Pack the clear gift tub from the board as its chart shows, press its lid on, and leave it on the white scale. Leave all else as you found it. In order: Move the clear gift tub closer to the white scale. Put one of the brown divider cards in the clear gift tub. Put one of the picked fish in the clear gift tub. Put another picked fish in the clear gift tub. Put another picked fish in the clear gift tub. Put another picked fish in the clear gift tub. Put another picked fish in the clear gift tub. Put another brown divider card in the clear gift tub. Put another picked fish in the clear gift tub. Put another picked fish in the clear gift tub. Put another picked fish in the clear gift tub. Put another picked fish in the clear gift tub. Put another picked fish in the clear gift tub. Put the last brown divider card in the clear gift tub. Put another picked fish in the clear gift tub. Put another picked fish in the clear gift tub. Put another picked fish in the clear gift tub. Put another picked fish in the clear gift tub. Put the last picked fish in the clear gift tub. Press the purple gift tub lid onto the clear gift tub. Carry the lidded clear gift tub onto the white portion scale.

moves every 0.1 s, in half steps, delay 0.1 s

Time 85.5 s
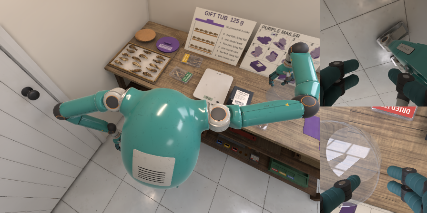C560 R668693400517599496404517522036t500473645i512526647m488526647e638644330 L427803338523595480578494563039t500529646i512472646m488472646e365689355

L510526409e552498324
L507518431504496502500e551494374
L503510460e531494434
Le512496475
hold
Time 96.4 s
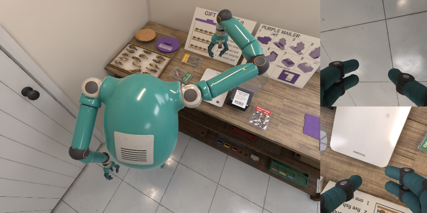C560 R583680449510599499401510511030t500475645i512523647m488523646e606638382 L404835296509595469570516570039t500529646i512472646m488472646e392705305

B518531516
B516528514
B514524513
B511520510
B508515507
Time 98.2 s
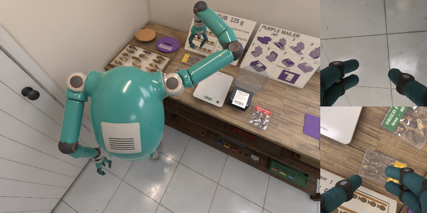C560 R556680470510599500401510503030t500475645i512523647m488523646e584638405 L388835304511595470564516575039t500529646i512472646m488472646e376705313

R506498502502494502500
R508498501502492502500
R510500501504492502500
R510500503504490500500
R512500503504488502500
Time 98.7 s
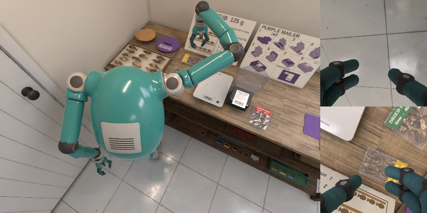C560 R558680470509600503400509498030t500475645i512523647m488523646e585639403 L388835304511595470564516575039t500529646i512472646m488472646e376705313

R512500503504486502500
R514500503504484502500
R514500503504484502500
R514502505506482504500
R514506505506480504500
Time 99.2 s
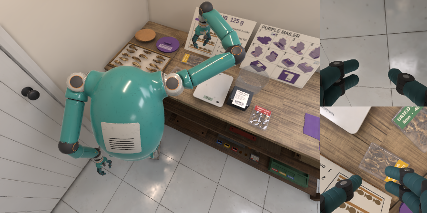C560 R561680471507599507402508485030t500475645i512523647m488523646e586640400 L388835304511595470564516575039t500529646i512472646m488472646e376705313

R513506507506478504500
R511508509506478504500
R509510509508476505500e507508485
R507512512508474505500e507510487
R505512514508472503500e507512491
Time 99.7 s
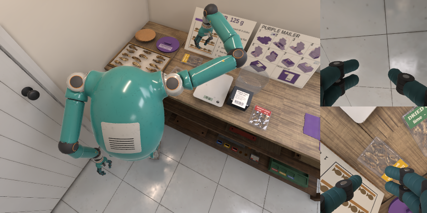C560 R564682474501599514406506465030t500475645i512523647m488523646e588642397 L388835304511595470564516575039t500529646i512472646m488472646e376705313

R501514516510472503500e508514493
R497516520510470505500e514542505
R493518521510468505500e513546511
R484522529512458505500e511548517
R475528538515450507500e508546526
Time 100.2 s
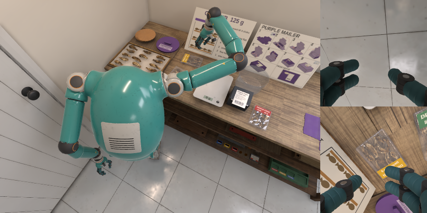C560 R565684477495598521415507448030t500475645i512523647m488523646e590647395 L388835304511595470564517575039t500529646i512472646m488472646e376705313

R467528542514448505500e504542532
R465522541514452503500e502536530
R464516535514460501500
R462512533514462501500
R458512535514460501500e496516528
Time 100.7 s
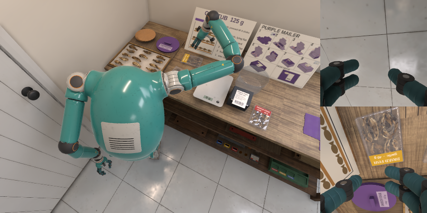C560 R558690486481594528444513418030t500475645i512523647m488523646e591656402 L388835304511595470564517575039t500529646i512472646m488472646e376705313

R454510535516458499500e494514530
R452506533516460499500e492512533
R448504532516460497500e490504533
R448500532516460495500e488500535
R446498530516460495500e486500535
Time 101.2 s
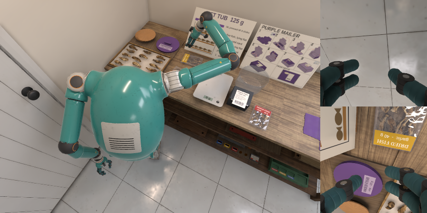C560 R546692495472591531474524406030t500475645i512523647m488523646e589660411 L388835304511595470564516575039t500529646i512472646m488472646e376706313

R448496528516462495500e486496533 Le500500500
R448496526516462493500e486492533 Le498500500
R450494524516464493500e484492531
R451492522516466493500e486488529 Le500500500
R453492519513468491500e484484527
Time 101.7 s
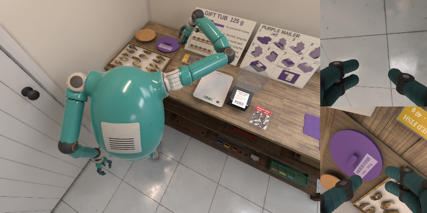C560 R530691503465588532514539409030t500475645i512523647m488523646e585658420 L388835304511595470564516575039t500529646i512472646m488472646e375705313

R455490515513470491500e484484527
R459490515513472491500e485482521
R463492513513474491500e487484519
R467490510512476493500e487482517
R471490510510478493500e487484517
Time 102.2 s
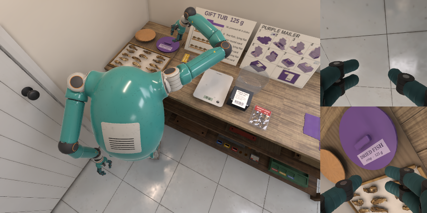C560 R519689507464587533542547422030t500475645i512523647m488523646e581654427 L388835304511595470564516575039t500529646i512472646m488472646e376706313

R474492508509480491500e489488515
R478490508510482493500e491486511
R482492505508486493500e491488511
R486494503506490494500e491490511
R488496503504490496500e494488504
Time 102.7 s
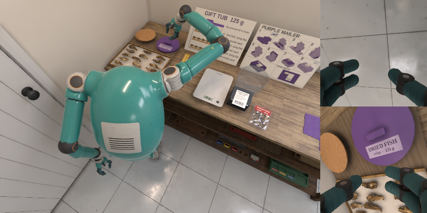C560 R512686509464587534558550435030t500475645i512523647m488523646e578650431 L388835304511595470564516575039t500529646i512472646m488472646e376706313

R492498503504492498500
R496498502
hold
R498500500
hold
hold
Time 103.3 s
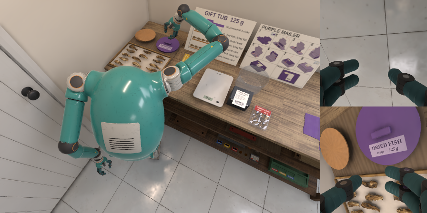C560 R510686510464587534562550440030t500475645i512523647m488523646e577649432 L388835304511595470564516575039t500529646i512472646m488472646e376705313

R498502502
R485510517
R468522534
R452536552
R440544562
R435548569
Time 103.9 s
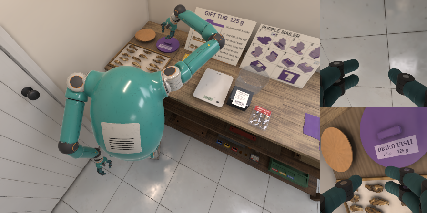C560 R505689515464587534562550440030t500475645i512523647m488523646e571651439 L388835304511595470564517575039t500529646i512472646m488472646e376706313

R435548571502500498500
R437546567
R442540560502500500500
R455532547
R470522532
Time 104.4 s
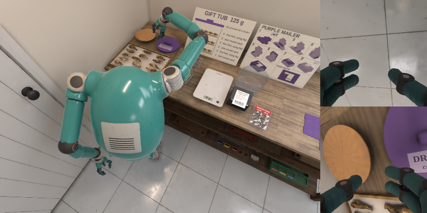C560 R486703534464587534563549440030t500475645i512523647m488523646e553659456 L388835304511595470564517575039t500529646i512472646m488472646e375706313

R485510515
R496502504
hold
hold
R495518508
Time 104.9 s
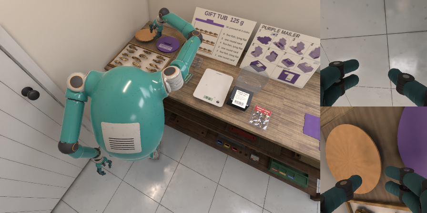C560 R482706538464587534563550440030t500475645i512523647m488523646e548661459 L388835304511595470564516575039t500529646i512472646m488472646e375706313

R487534517
R485540517
R487534515
R491530511
R493526509
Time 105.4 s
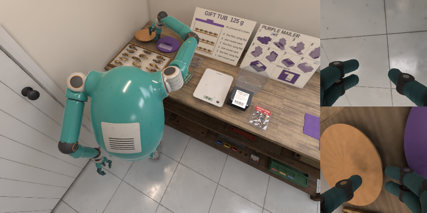C560 R479714542464587534563550440030t500475645i512523647m488523646e544665461 L388835304511595470564517575039t500529646i512472646m488472646e376706313

R493516509
R492504507
R494494504
R498488500
R498482500e500484500
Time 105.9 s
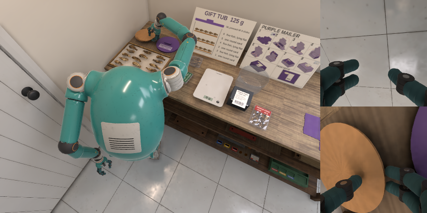C560 R478716544464587534563550440030t500475645i512523647m488523646e541666462 L388835304511595470564516575039t500529646i512472646m488472646e376705313

R498474502
R496458504502500502500
R494446506504500504500
R491440511506500506500
R487438515507500508500
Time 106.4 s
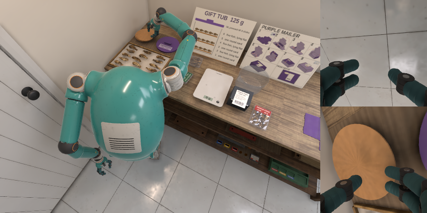C560 R476705545462585536562552441030t500475645i512523647m488523646e540662462 L388835304511595470564516575039t500529646i512472646m488472646e376706313

R481440517507500508500
R477442520507500508500
R474446524507500508500
R472450528506500506500
R472466528504500504500
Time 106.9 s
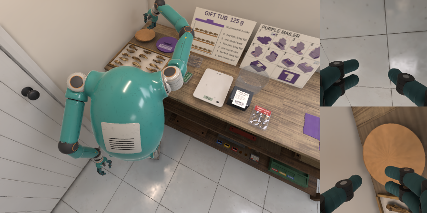C560 R471690550456580541558560445030t500475645i512523647m488523646e536656463 L388835304511595470564517575039t500529646i512472646m488472646e376706313

R474480526
R485492515502500500500
R494496504
hold
hold
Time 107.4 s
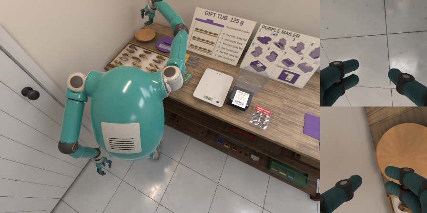C560 R466685554456579542557561446030t500475645i512523647m488523646e527654465 L388835304511595470564517575039t500529646i512472646m488472646e375706313

R496526502498500496500
R494554506494500494500
R491568509491500493500
R491570509491500491500
R490570507491500491500
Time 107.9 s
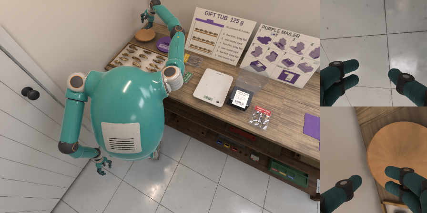C560 R465697556459583539560556443030t500475645i512523647m488523646e522658467 L388835304511595470564517575039t500529646i512472646m488472646e376706313

R492568505493500490500
R494556504496500494500
R498540502
R500524500
R500512500
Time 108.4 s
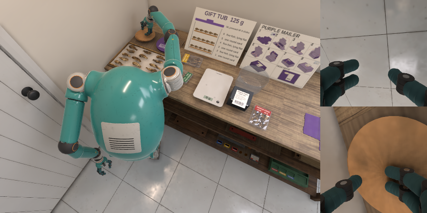C560 R463712557463586534563550441030t500475645i512523647m488523646e513664468 L388835304511595470564517575039t500529646i512472646m488472646e376706313

R500504500
hold
R502502498
R504502496i500501501m500501501
R508502493i500502501m500502501
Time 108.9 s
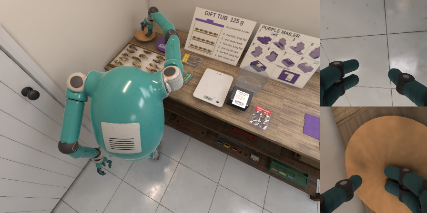C560 R464712556464586535563550441029t500475645i512522646m488522646e514665468 L388835304511595470564516575039t500529646i512472646m488472646e376706313

R508502493
R506502496m500503501
R502500498i500503501
R502490500m500503501
R506482498i500504500
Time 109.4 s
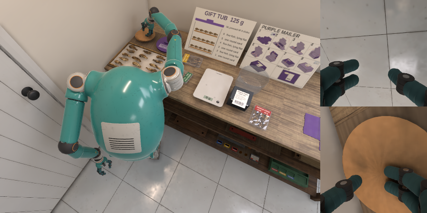C560 R465712555464586535563550441030t500475645i512522647m488523647e518665467 L388835304511595470564516575039t500529646i512472646m488472646e376706313

R517480485i500501500m500501500
R530484470
R543488459i500499499m500499499
R549490452498500500500
R551488450i500499500
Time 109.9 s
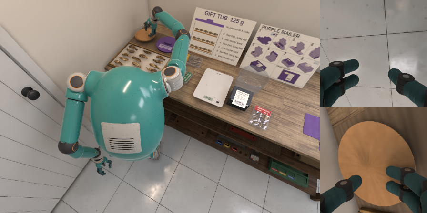C560 R471708550464586535563551441031t500475645i512525647m488524647e531663465 L388835304511595470564516575039t500529646i512472646m488472646e376706313

R549486452
R539490461
R528494472
R513496485
hold
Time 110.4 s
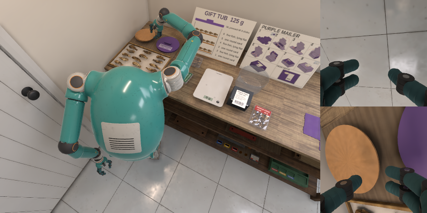C560 R483705538464586535563550441031t500475645i512524647m488523646e548661459 L388835304511595470564516575039t500529646i512472646m488472646e376706313

R500500500
hold
R498500504
R481502519
R462504535
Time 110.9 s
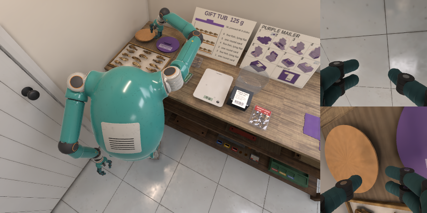C560 R483705539464587534563550440031t500475645i512524647m488523646e548661458 L388835304511595470564516575039t500529646i512472646m488472646e376706313

R449506548
R448504554
R448508552
R453512547
R466522532
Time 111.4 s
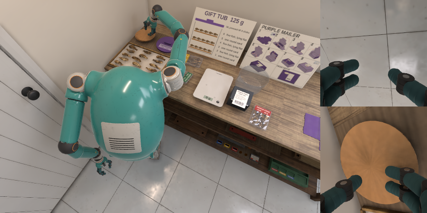C560 R469707551463587534563550440031t500475645i512524647m488523646e528662466 L388835304511595470564517575039t500529646i512472646m488472646e376706313

R479528520
R493526511
R498518504
R500510500
Ri500501500
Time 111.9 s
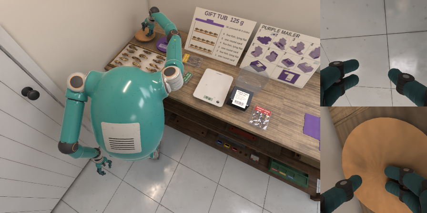C560 R465712555464587534563550440030t500475645i512522646m488523646e517665467 L388835304511595470564516575039t500529646i512472646m488472646e375706313

Rm500501501
hold
R498502500i500503501m500502501
R496486500500504500500
R490470501500508502500
R474470498503524508500i500501500
R456484497503538512500i500499500
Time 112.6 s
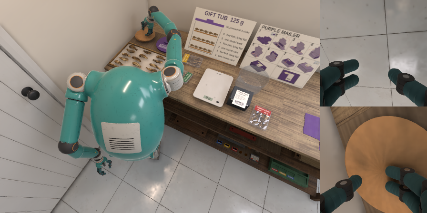C560 R464710555464586535561550439031t500475645i512524647m488524647e517663467 L388835304511595470564517575039t500529646i512472646m488472646e376706313

R446496496501546516500
R440498496501548518500
R440498496503548520500m500499500
R442498496504548522500
R446502496504546522500
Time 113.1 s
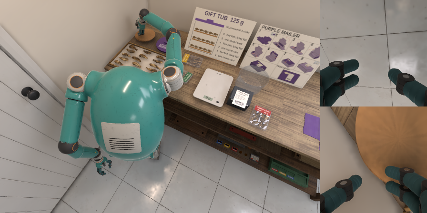C560 R452707555469582549529557423031t500475645i512523647m488524647e515661467 L388835304511595470564516575039t500529646i512472646m488472646e376706313

R450506498504540522500e468492500
R468516498503526514500e478502500
R486524499502512506500e488510501
R498526500e500514498
R502512502500500502500
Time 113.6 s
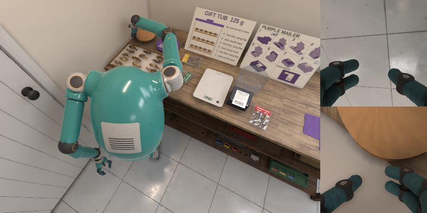C560 R440709554474575561493561421030t500475645i512523647m488523647e509662467 L388835304511595470564516575039t500529646i512472646m488472646e375706313

R506506502
R510502501
R512500501
R512500503
R510500501
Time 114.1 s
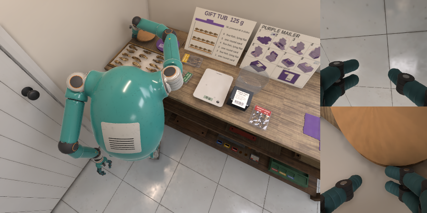C560 R441712554474575561492561421030t500475645i512523647m488523647e511663467 L388835304511595470564516575039t500529646i512472646m488472646e376705313

R508500501
hold
R502496500
R500488500
R500478500
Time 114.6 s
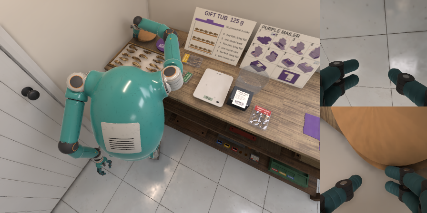C560 R443712555474575561492561421030t500475645i512523647m488523647e512663467 L388835304511595470564516575039t500529646i512472646m488472646e376705313

R516470497500494496500
R537466491497484490500
R567476479497470484500
R586492468494458478500
R598502465494452476500
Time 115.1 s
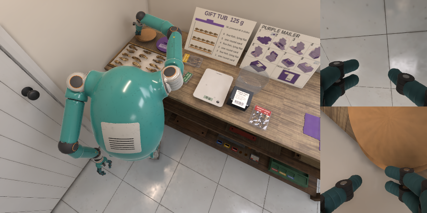C560 R451705552472577557505560420030t500475645i512523647m488523647e520658467 L388835304511595470564516575039t500529646i512472646m488472646e376705313

R596502463494448478500
R596502463497446480500
R592500465497448484500
R574502473497458488500
R551502480499470492500
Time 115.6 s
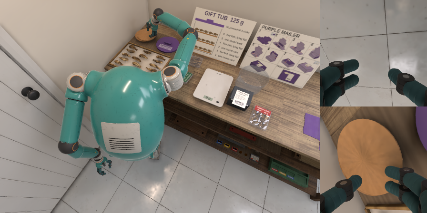C560 R474705544466584542548554430030t500475645i512523647m488523647e543658461 L388835304511595470564516575039t500529646i512472646m488472646e376705313

R525500490500484494500
hold
R500500500
hold
R498500502500502500500
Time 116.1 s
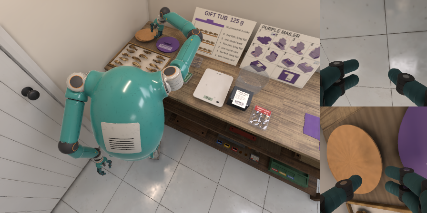C560 R484705540464587535563550440030t500475645i512523647m488523647e548659459 L388835304511595470564516575039t500529646i512472646m488472646e376705313

R481500509500516504500
R457500519500532506500
R440500526501544510500
R434498531501552512500
R432498531503554516500
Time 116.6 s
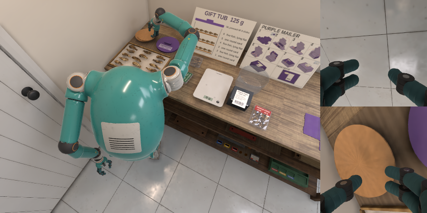C560 R476705544468585542547552429030t500475645i512523647m488523647e542658461 L388835304511595470564516575039t500529646i512472646m488472646e376705313

R430498533505552518500e435488519
R430500533505552520500e427494519
R430498533508552522500
R430500531508550524500
R432502531508548524500
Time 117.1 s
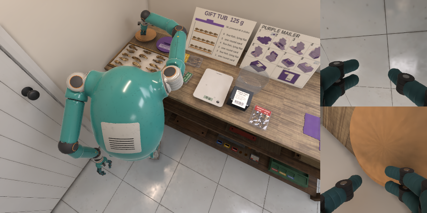C560 R459705552477580556504558419030t500475645i512523647m488523647e523657466 L388835304511595470564517575039t500529646i512472646m488472646e376705313

R440512526508540522500
R451522520507530516500
R473530510505518510500
R490530503
R500520500
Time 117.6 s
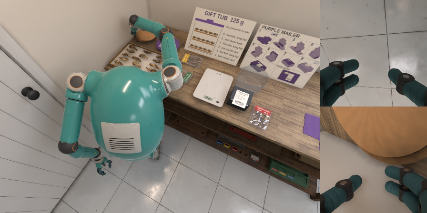C560 R443709559485572567464560428030t500475645i512523647m488523647e505662467 L388835304511595470564516575039t500529646i512472646m488472646e376705313

R500506500
hold
hold
R502500502494500500500
R502500504486498499500
R500500504484498499500
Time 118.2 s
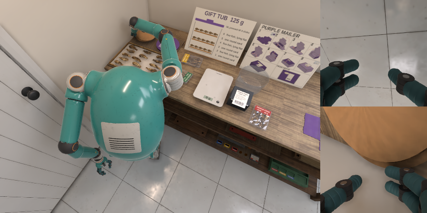C560 R443711559486572567464560428030t500475645i512523647m488523647e504663467 L388835304511595470564516575039t500529646i512472646m488472646e376705313

R500502504484498501500
R506502502
R508502499
R512502501
R508500501
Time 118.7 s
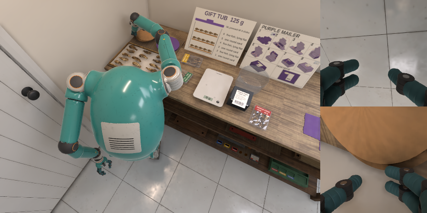C560 R444712559485580558465551421030t500475645i512523647m488523647e500663467 L388835304511595470564516575039t500529646i512472646m488472646e376705313

R506500500
R504500500
R504500500
R502496500
R500488500
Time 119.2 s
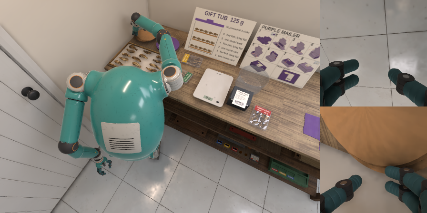C560 R446712559485580558465551421030t500475645i512523647m488523647e502663467 L388835304511595470564516575039t500529646i512472646m488472646e376705313

R500478500500498500500
R518470495498490496500
R537466487497480490500
R554478476497466484500
R566492467497452480500
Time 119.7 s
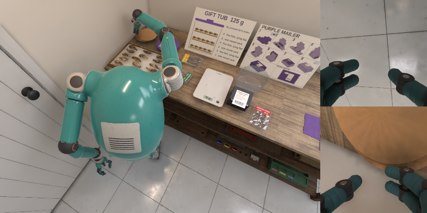C560 R450706558483581557473551419030t500475645i512523647m488523647e507660467 L388835304511595470564516575039t500529646i512472646m488472646e376705313

R574502463499446480500
R574502463499444482500
R572502463499444482500
R572502465501444484500
R572502465503444486500
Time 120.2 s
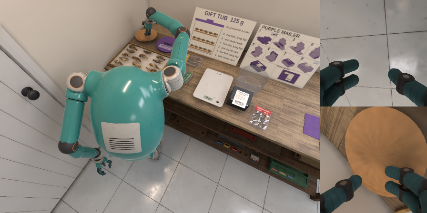C560 R469705548473585546523552417030t500475645i512523647m488523647e532659465 L388835304511595470564516575039t500529646i512472646m488472646e376705313

R570502465505444488500
R556502470503454490500
R541500479504466494500
R521500490502482498500
R508500497500494498500
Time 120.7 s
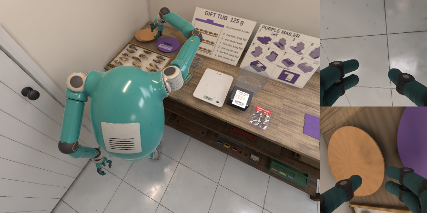C560 R484705541465586536559550437030t500475645i512523647m488523647e548660459 L388835304511595470564516575039t500529646i512472646m488472646e376705313

hold
hold
R490522507
R483540513
R479546516
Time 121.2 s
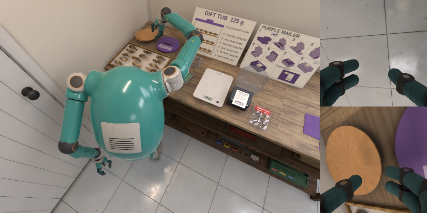C560 R485707540464587535563550440030t500475645i512523647m488523647e548661459 L388835304511595470564516575039t500529646i512472646m488472646e376705313

R483540515
R487534511
R491528509e488506505
R492514507
R492502507
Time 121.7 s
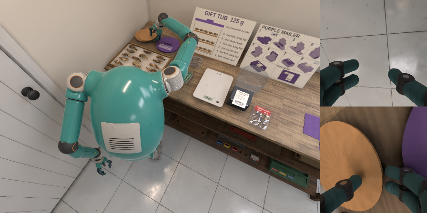C560 R481716543464587534563550440030t500475645i512523647m488523647e543666461 L388835304511595470564516575039t500529646i512472646m488472646e376706313

R494494504
R498490502
R500482502
R500472502
R496458504502500502500
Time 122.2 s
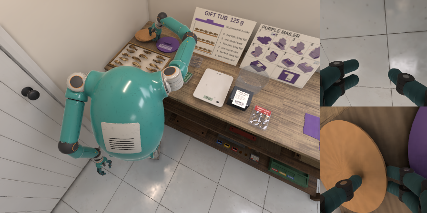C560 R479716545464587534563550440030t500475645i512523647m488523647e541665462 L388835304511595470564517575039t500529646i512472646m488472646e376705313

R494448506504500506500
R491440511507500508500
R485438513506500506500
R479440518506500506500
R477442522507500508500
